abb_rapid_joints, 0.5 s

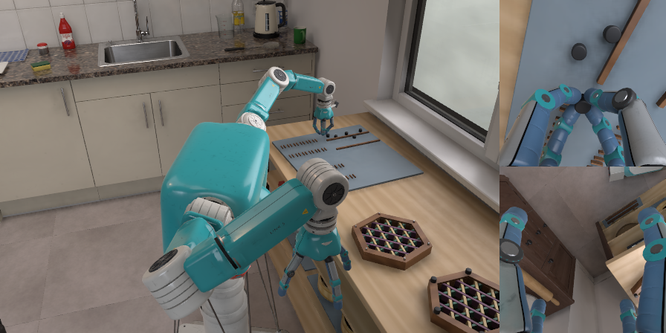R joints 169 108 -129 110 120 -115 -1, 303 -445 345, 0 0 -100, 83 56 0, 126, tips 0 -73 123, 72 0 123, 0 72 123, -72 0 123. L joints 60 102 -91 56 -55 69 -33, 313 776 52, 1 0 -100, 99 11 1, 10, tips 0 11 123, 12 0 123, 0 -12 123, -12 0 123. Torso joints 318. Base. Camera 293 -1094 974, -14 85 -51, 99 15 -3
T_ROB_R: MoveAbsJ [168.9,108.1,-128.9,110.4,120.0,-114.9,-0.8], vmax, fine, tool0;
T_ROB_R: g_MoveTo 126.1;
T_ROB_R: Set_thumb [0.0,-72.6,123.2];
T_ROB_R: Set_index [72.4,0.0,123.3];
T_ROB_R: Set_middle [0.0,72.4,123.3];
T_ROB_R: Set_ring [-72.4,0.0,123.3];
T_ROB_L: MoveAbsJ [60.4,102.0,-91.3,56.0,-55.1,68.7,-33.0], vmax, fine, tool0;
T_ROB_L: g_MoveTo 10.1;
T_ROB_L: Set_thumb [0.0,11.5,122.8];
T_ROB_L: Set_index [11.5,0.0,122.8];
T_ROB_L: Set_middle [0.0,-12.1,122.6];
T_ROB_L: Set_ring [-11.9,0.0,122.6];
Set_torso [317.8];
Set_base [0.0,0.0,0.0];

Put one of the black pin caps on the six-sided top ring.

T_ROB_R: Set_thumb [0.0,-72.5,123.2];
T_ROB_R: Set_middle [0.0,72.3,123.3];
T_ROB_L: MoveAbsJ [65.8,108.7,-85.4,82.1,-67.4,69.2,-19.8], vmax, fine, tool0;
T_ROB_L: g_MoveTo 0.0;
T_ROB_L: Set_thumb [0.0,3.5,118.4];
T_ROB_L: Set_index [-1.3,0.0,115.7];
T_ROB_L: Set_middle [0.0,-0.1,116.5];
T_ROB_L: Set_ring [0.9,0.0,115.6];
Set_base [0.0,0.1,0.0];
